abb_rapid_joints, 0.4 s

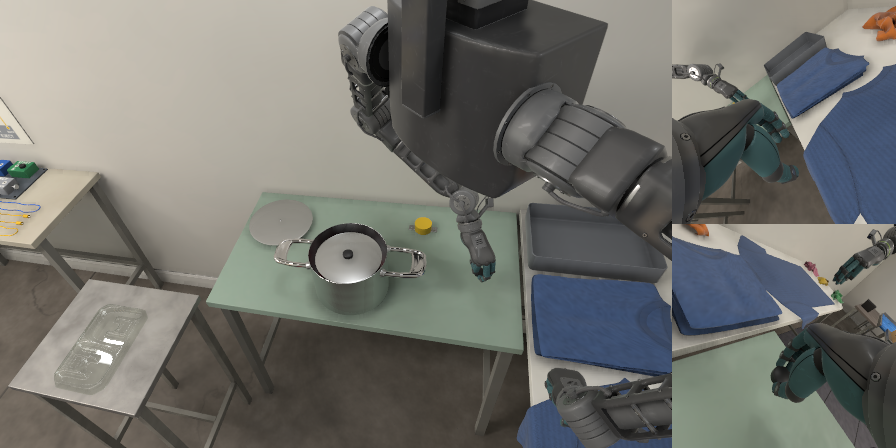R joints -19 32 -95 91 -58 -34 54, -140 -7 123, 0 0 -100, 26 97 0, 23, tips 15 27 124, 24 65 126, 5 65 125, -10 42 56. L joints -45 86 -31 113 -85 39 49, 36 392 217, 1 2 -100, 71 71 2, 47, tips 15 -16 124, 24 -78 125, 7 -78 125, -10 -41 66. Torso joints 687. Base. Camera 538 513 1171, -30 -64 -71, -85 52 -11
T_ROB_R: MoveAbsJ [-18.9,32.1,-94.8,90.7,-57.9,-34.2,54.5], vmax, fine, tool0;
T_ROB_R: g_MoveTo 23.0;
T_ROB_R: Set_thumb [15.1,26.7,124.0];
T_ROB_R: Set_index [23.6,64.8,125.6];
T_ROB_R: Set_middle [5.2,64.7,124.6];
T_ROB_R: Set_ring [-10.0,42.3,56.5];
T_ROB_L: MoveAbsJ [-45.2,85.8,-30.7,112.7,-85.1,39.2,48.9], vmax, fine, tool0;
T_ROB_L: g_MoveTo 47.0;
T_ROB_L: Set_thumb [14.8,-15.7,124.3];
T_ROB_L: Set_index [23.6,-77.6,125.3];
T_ROB_L: Set_middle [6.7,-77.8,125.4];
T_ROB_L: Set_ring [-9.8,-40.6,65.8];
Set_torso [686.8];
Set_base [0.0,0.0,0.0];

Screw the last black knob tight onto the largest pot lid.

T_ROB_R: MoveAbsJ [-20.2,52.0,-97.8,111.1,-63.2,-37.4,56.2], vmax, fine, tool0;
T_ROB_R: g_MoveTo 7.9;
T_ROB_R: Set_thumb [17.8,50.4,116.2];
T_ROB_R: Set_index [22.1,50.5,120.5];
T_ROB_R: Set_middle [5.2,52.9,119.9];
T_ROB_R: Set_ring [-9.9,41.9,56.6];
T_ROB_L: MoveAbsJ [-45.2,86.0,-30.6,112.8,-85.1,39.1,49.1], vmax, fine, tool0;
T_ROB_L: g_MoveTo 46.9;
T_ROB_L: Set_thumb [15.0,-15.2,124.3];
T_ROB_L: Set_index [23.5,-78.5,125.2];
T_ROB_L: Set_middle [6.6,-77.7,125.5];
T_ROB_L: Set_ring [-9.9,-40.8,65.0];
Set_base [0.1,-0.1,0.0];
